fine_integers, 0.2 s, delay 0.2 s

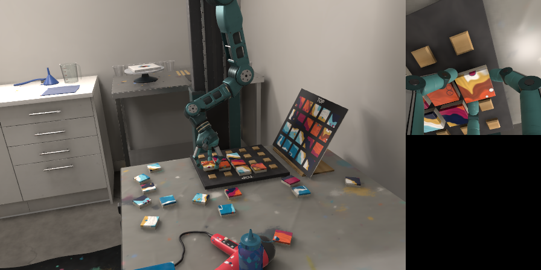R 164 -94 50, 0 0 -100, -72 -69 0, 58, tips 0 -37 152, 31 18 152, -33 19 152. Base. Camera 1448 -313 705, -92 14 -37, 18 98 -6
16399,-9378,5017,-28866,12305,43,5756,0,-3722,15223,3107,1794,15181,-3303,1907,15187,0,0,0

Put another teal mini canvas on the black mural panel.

16418,-9368,3686,-28891,12281,20,4269,0,-3099,15067,2657,1494,15076,-2597,1203,15001,0,0,0
